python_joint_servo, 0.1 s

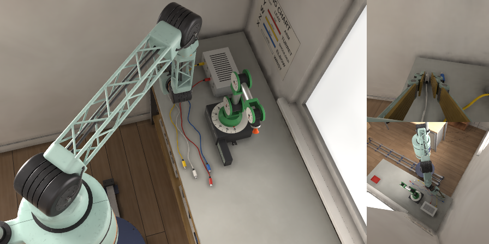R joints 51 78 103 -51 -56 0, 741 -534 32, 83 0 -56, 0 -100 0, 23. Torso joints 351. Base. Camera -437 -209 1718, 44 -17 -88, -28 -96 5
arm.servo_j([0.893, 1.360, 1.790, -0.888, -0.986, -0.008])
arm.gripper.move(0.023)
torso.move(0.351)
base.move(0.000, 0.000, 0.000)

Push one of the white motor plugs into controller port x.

arm.servo_j([0.891, 1.363, 1.788, -0.880, -0.985, -0.011])
